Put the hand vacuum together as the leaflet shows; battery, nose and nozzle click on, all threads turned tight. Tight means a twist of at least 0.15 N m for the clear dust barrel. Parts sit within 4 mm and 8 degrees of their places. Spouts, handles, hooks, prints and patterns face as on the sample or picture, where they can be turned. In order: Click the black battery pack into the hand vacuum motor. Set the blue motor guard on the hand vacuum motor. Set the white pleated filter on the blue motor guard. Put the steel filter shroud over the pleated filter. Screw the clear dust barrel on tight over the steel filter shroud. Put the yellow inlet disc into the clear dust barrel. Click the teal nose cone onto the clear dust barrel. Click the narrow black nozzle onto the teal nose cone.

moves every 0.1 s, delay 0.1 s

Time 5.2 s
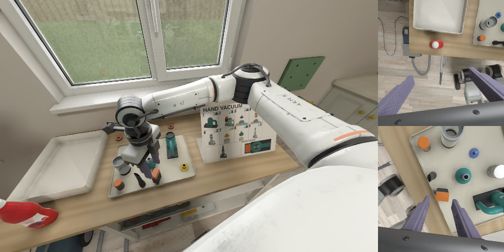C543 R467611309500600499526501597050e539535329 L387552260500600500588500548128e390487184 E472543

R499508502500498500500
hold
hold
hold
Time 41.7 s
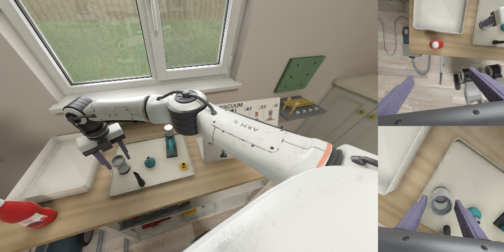C543 R427618321500600500578500563064e500541307 L387551260500600500588500548128e391487184 E472543

hold
hold
R500500501499500500472
hold
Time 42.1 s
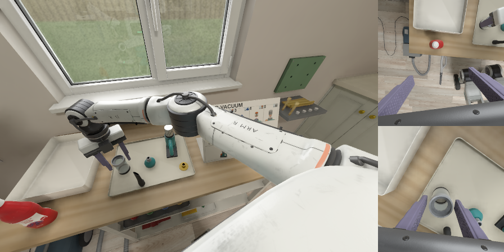C543 R427619321500600500578500563064e500542307 L387551260500600500588500548128e391487184 E472543

hold
hold
hold
hold
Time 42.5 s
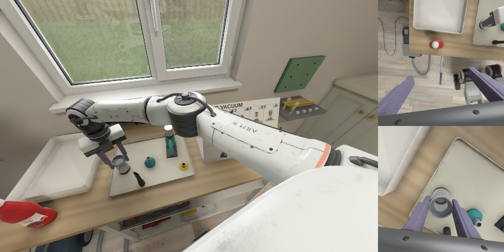C543 R427619321500600499578500563049e500542307 L387551260500600500588500548128e391487184 E472543

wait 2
R500491500
R502481501500499500500
R510469507
R519462512500498500500
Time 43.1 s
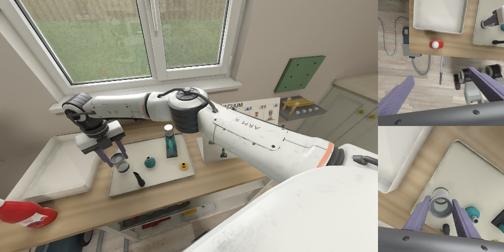C543 R428614321500600500577500564049e501540308 L387551260500600500588500548128e391487185 E472543

R526458517500497500500
R530459520500496499500
R534462522499496499500
R536465523499496500500
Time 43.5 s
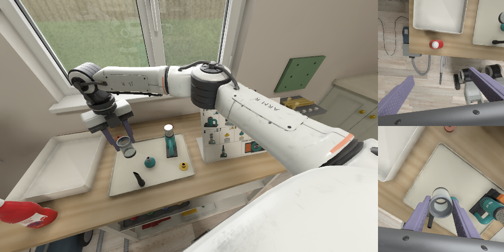C543 R439596329500600500574500567049e512530317 L387551260500600500588500548128e391487184 E472543

R538468524500495500500
R539471525500495499500
R542476527499496499500
R543481528499496499500
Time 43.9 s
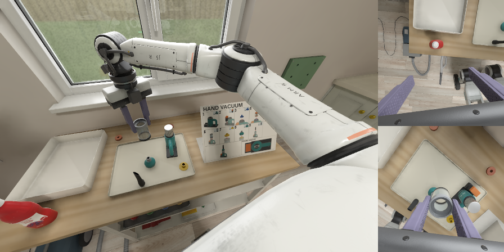C543 R456582340500600500569500572049e528523325 L387551260500600500588500548128e391487184 E472543

R541490528500497499500
R538498525500498499500
R528504518
R518507511500499500500
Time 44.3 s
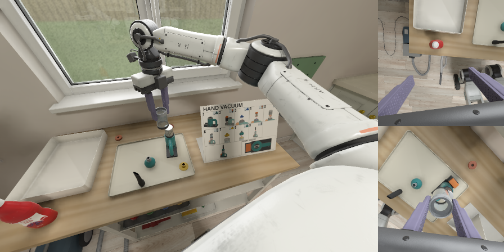C543 R474579351500600499566501575049e543522329 L387551260500600500588500548128e390487184 E472543

R508505506
hold
hold
hold
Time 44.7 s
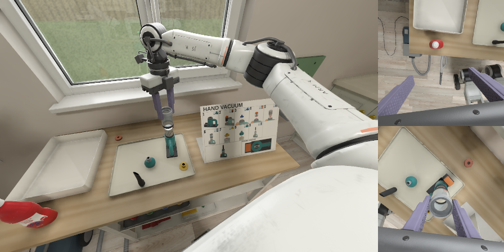C543 R477580354500600499565501576049e547523329 L387551260500600500588500548128e391487184 E472543

R500506500
R499513500
R500518500
R500519500
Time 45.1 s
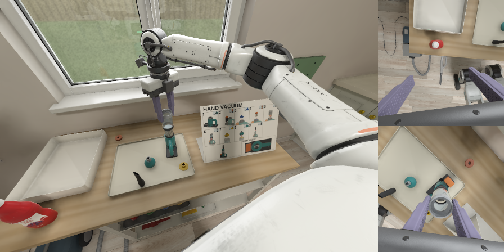C543 R477583354500600499565500576049e547525330 L387551260500600500588500548128e391487184 E472543

R500519500e501505501
R500518500
R500516500501500500500
R500514500501501500500
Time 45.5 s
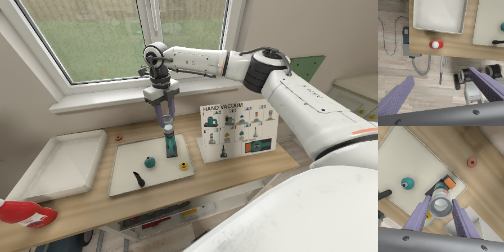C543 R477591354500600499565500576049e547527330 L387551260500600500588500548128e391487184 E472543

R500511500500508500500
R501507500500517500500
R501504500500532500500
R500504500500547500500
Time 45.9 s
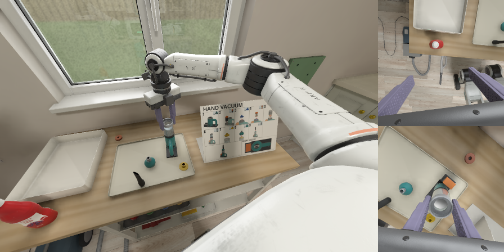C543 R477595354500600500578500562049e548529330 L387551260500600500588500548128e391487185 E472543

R500504500500553500500
R500504500500554500500
R501504500500554500500
R500504500500554500500
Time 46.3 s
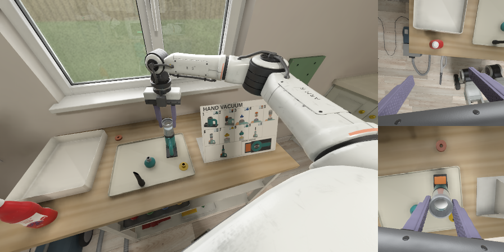C543 R477596354500600500599500488049e548529330 L387551260500600500588500548128e390487185 E472543

R500504500500555500500
R500504500500555500500e503496499
R500504500500554500500
R500503500501554500500
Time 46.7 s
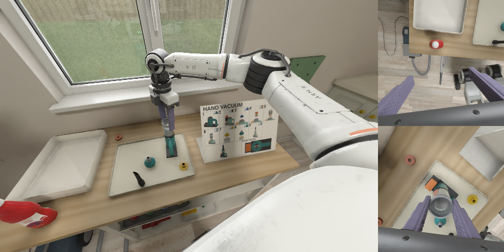C543 R477595354500600500559500420049e548528330 L387551260500600500588500548128e390487185 E472543

R500503500501554500500
R500503500500555500500
R500503500501555500500
R500503500501552500500
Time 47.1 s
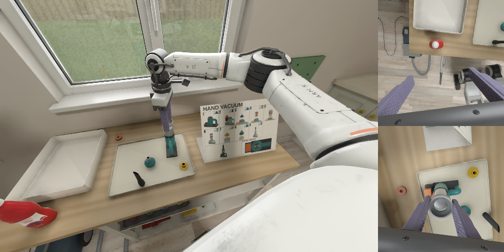C543 R477595353500600500482500402049e548527330 L387550260500600500588500548128e391487185 E472543

R500503500500539500500
R500503500501526500500
R500503500501520500500
R500503500500518500500
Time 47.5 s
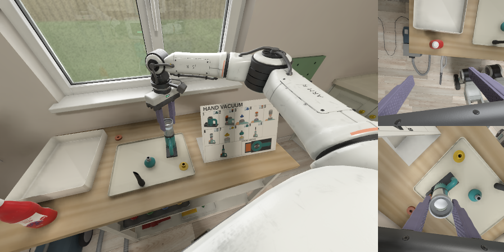C543 R477596353500600500435500424049e548527330 L387551260500600500588500548128e391487185 E472543

R500503500500518500500
R500502500501520500500
R500502500500533500500
R500502500500547500500
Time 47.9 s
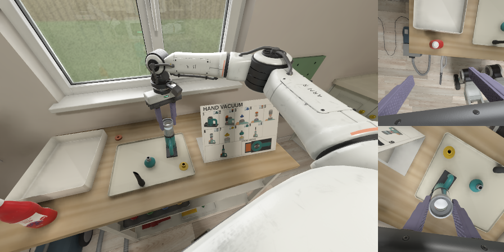C543 R477596353500600500415500448049e548527330 L387551260500600500588500548128e391487185 E472543

R500502500500553500500e498495500
R500502500500554500500
R500502500500554500500
R500502500500554500500
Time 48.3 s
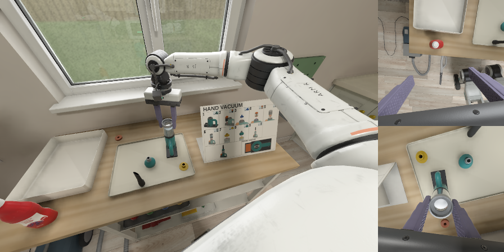C543 R477596353500600500401500514049e548526330 L387551260500600500588500548128e391487185 E472543

R500502500500554500500
R500502500500554500500
R500502500500554500500
R500501500500552500500
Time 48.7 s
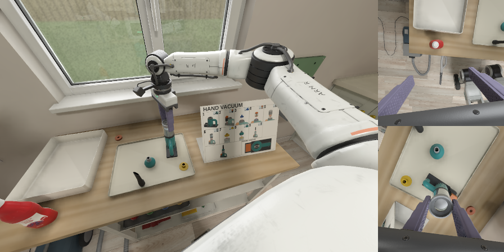C543 R477596353500600500450500587049e548525330 L387551260500600500588500548128e390487185 E472543

R500500500500540500500
R500499500500525500512
R500499500500512500500
hold
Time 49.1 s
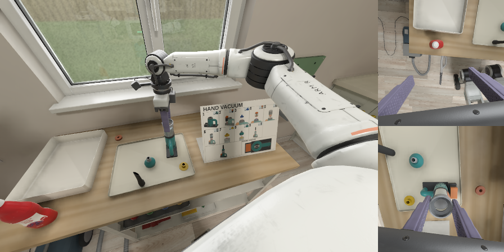C543 R477596353500600500500500600049e548524330 L387551260500600500588500548128e391487184 E472543

hold
hold
R500499500
R500500500500499500500
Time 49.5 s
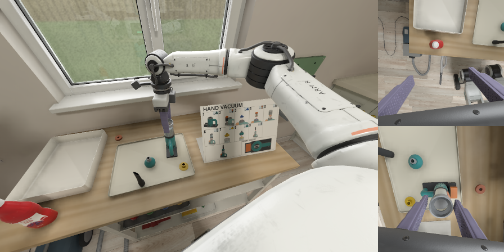C543 R477596353500600500501500600061e548524330 L387551260500600500588500548128e391487184 E472543

R501500500500492500500
R501500500500483500500
R501500500500469500500e500498500
R500500500500456500500
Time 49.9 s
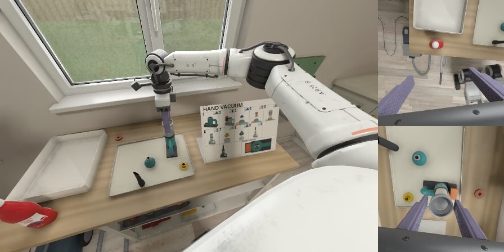C543 R477596353500600500482500598061e548524330 L387551260500600500588500548128e391487184 E472543

R500500500500451500500
R500500500500450500500
R500500500500450500500
R500500500500450500500
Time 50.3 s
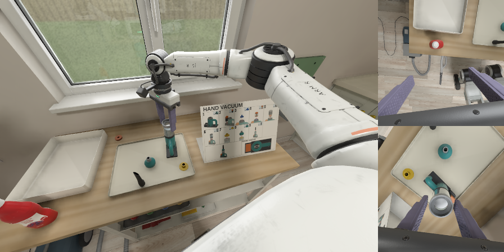C543 R477596353500600500427500568061e548525330 L387551260500600500588500548128e390487184 E472543

R500501500501450500500
R500501500501452500500
R500500500500463500500
R500499501500476500500
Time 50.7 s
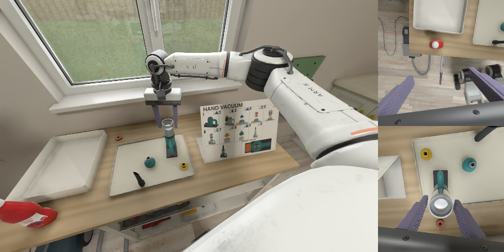C543 R477596353500600500400500493061e548526330 L387551260500600500588500548128e390487184 E472543

R500500500500488500500
hold
hold
R500500500500501500475
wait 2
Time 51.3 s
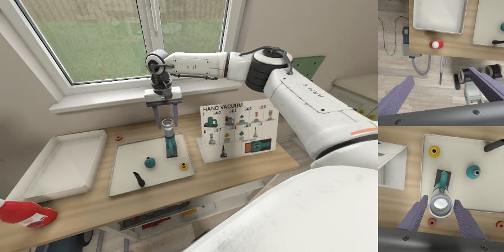C543 R477596353500600500402500478061e548527330 L387551260500600500588500548128e390487184 E472543

hold
hold
hold
R500501500500501500500
R500505500500507500500
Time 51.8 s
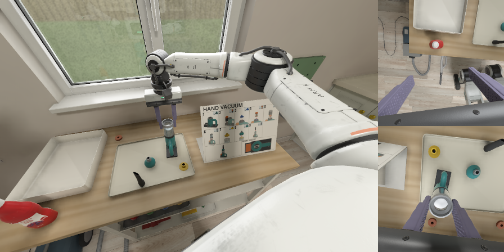C543 R477596353500600500402500478049e548527330 L387551260500600500588500548128e390487184 E472543

R500509500500517499500
R500510500500532499500
R500510500500545500500
R501510500500551500500e500499500
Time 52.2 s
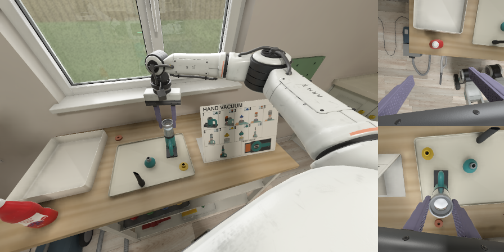C543 R477596354500600500400500496049e548527330 L387551260500600500588500548128e390487185 E472543

R500509500500553500500e499499500
R501509500500554500500e499499500
R501508500499551500500
R501508500499539500500
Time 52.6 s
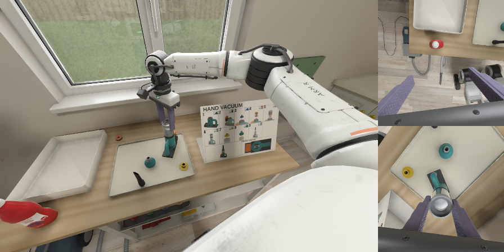C543 R477596354500600501431499572048e548525330 L387551260500600500588500548128e390487185 E472543

R500508499499526500500
R501508499499514500500
hold
hold
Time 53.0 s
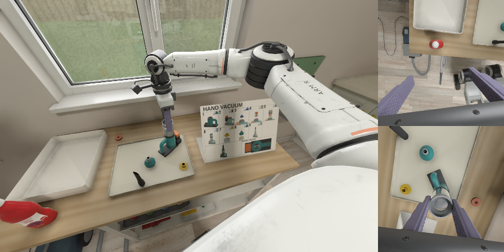C543 R477596354500600501465499594048e547524330 L387551260500600500588500548128e390487185 E472543

R500508499499507500500
R500508499499513500500
R500508499499515500500
R501508499499514500500
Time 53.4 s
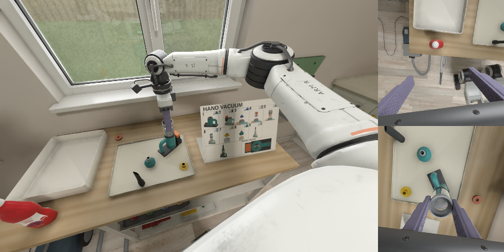C543 R477596354500600501474499597048e547524330 L387551260500600500588500548128e390487185 E472543

R501508499499509501500
hold
R500508499
hold
hold
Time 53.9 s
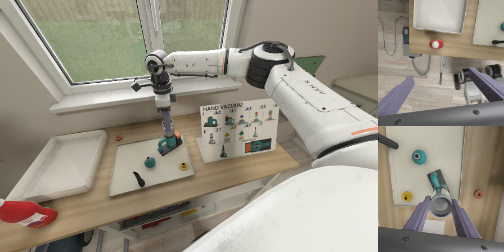C543 R477596354500600501486499599048e547524330 L387551260500600500588500548128e390487185 E472543

R500504499
R500500499499501500513
hold
R500499499
hold
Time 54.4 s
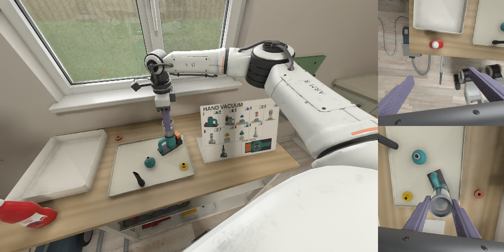C543 R477596354501600501486500599048e547523329 L387551260500600500588500548128e391487184 E472543

hold
R500500500
hold
hold
R500501500500492500500
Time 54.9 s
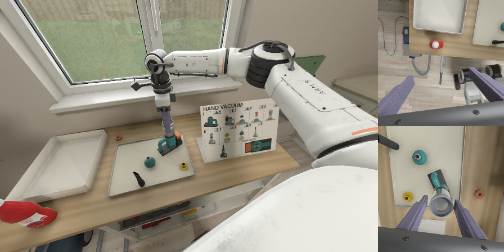C543 R477596353500600500487500599061e547523329 L387551260500600500588500548128e391487184 E472543

R501501501500482500500
R501500501500468500500
R500500500500455500500
R500500500500449500500
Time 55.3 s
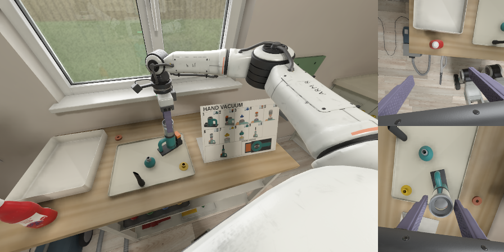C543 R477596354500600500460500592061e548524330 L387551260500600500588500548128e391487184 E472543

R500500500500450500500
R500501500500462500500
R500501500500476500500
R500500500500488500500
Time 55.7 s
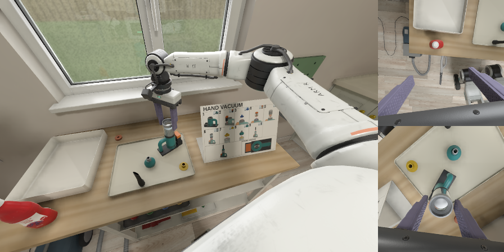C543 R477596354500600500411500545061e548526330 L387551260500600500588500548128e391487184 E472543

hold
hold
R500500500500500500474
hold
hold
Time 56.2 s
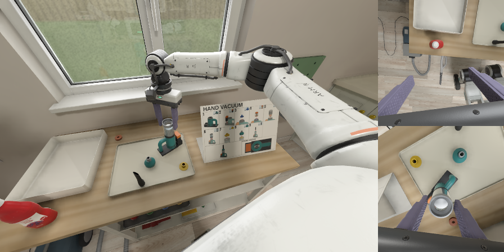C543 R477596353500600500406500535061e548526330 L387551260500600500588500548128e391487184 E472543

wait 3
R500501500
R500505500
R500510500
R500516500
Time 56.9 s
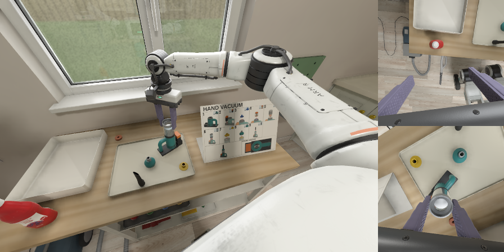C543 R477596354500600500406500535049e548526330 L387551260500600500588500548128e391487185 E472543

R500520500
R501521500500502500500
R501522500500504500500
R501522500500508500500
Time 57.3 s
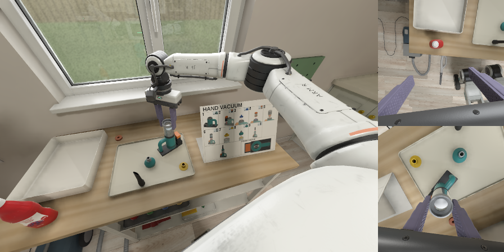C543 R477596354500600500406500535049e547527331 L387551260500600500588500548128e390487185 E472543

R501522500499512500500
R501521500499512500500
R501521500499511500500
R502521500499509500500
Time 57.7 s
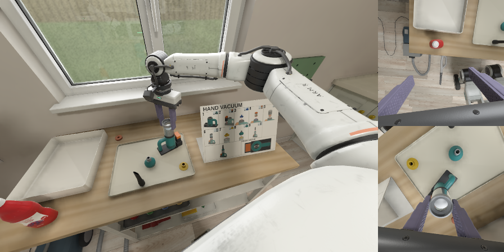C543 R476596354500600501411499545049e547526331 L387551260500600500588500548128e390487185 E472543

R502521499499507500500
R502521499498506500500
hold
R502521499
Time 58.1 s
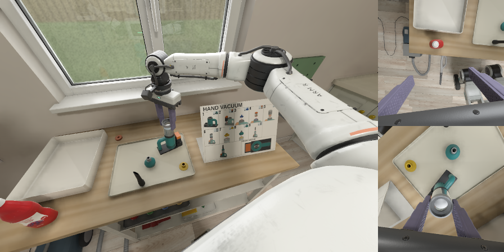C543 R476596354500600501414499551049e548526331 L387551260500600500588500548128e390487185 E472543

R502521499499504500500
hold
hold
R502515499
R502510499e502498500
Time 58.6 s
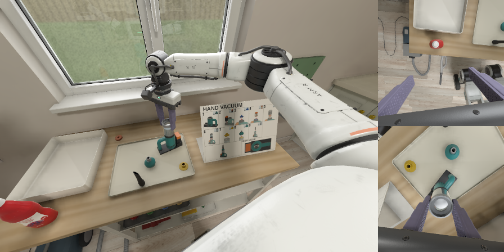C543 R476596354500600501414499552049e548526331 L387551260500600500588500548128e390487185 E472543

R502505499e501497500
R502500499499502499512
hold
R501499499
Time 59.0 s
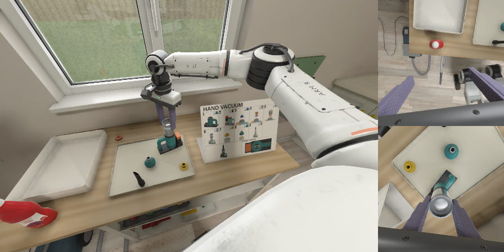C543 R477596354500600501416499554049e548525330 L387551260500600500588500548128e391487184 E472543

hold
hold
hold
hold
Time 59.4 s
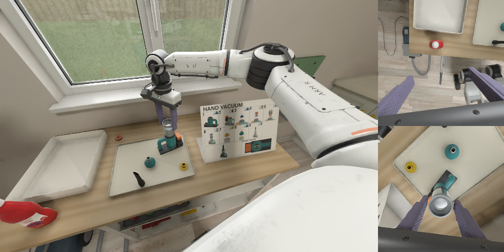C543 R477596354500600501416500554061e548525330 L387551260500600500588500548128e391487184 E472543

hold
R500493500
R500484500
R500476499
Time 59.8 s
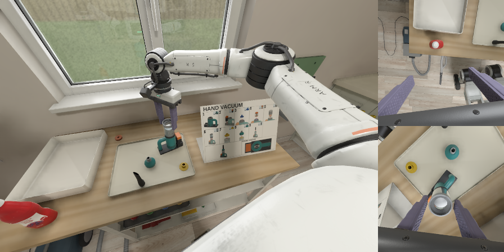C543 R477595354500600500416500554061e548524330 L387551260500600500588500548128e391487184 E472543

R503474496
R508479487
R514486476499500500472
R520496467499499500500
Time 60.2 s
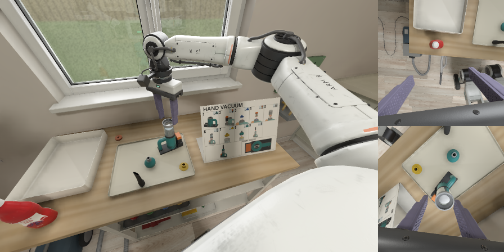C543 R479584349500600501416500554061e550519329 L387551260500600500588500548128e391487184 E472543

R524506461
R524517460500499500500
R522526463
R519535469499499499500
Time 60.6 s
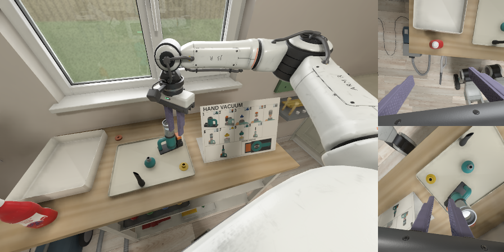C543 R489588333500600501415499553033e563519329 L387551260500600500588500548128e390487185 E472543

R514542475
R509547484499499500500
R505549492e501519502
R502546497499499500500e496517502
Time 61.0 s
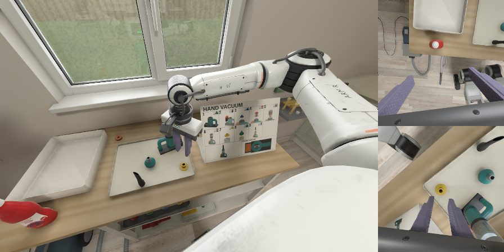C543 R495607324500600501414500552033e569527329 L387551260500600500588500548128e390487184 E472543

R500540499
R499530500
R500519501
R500509501
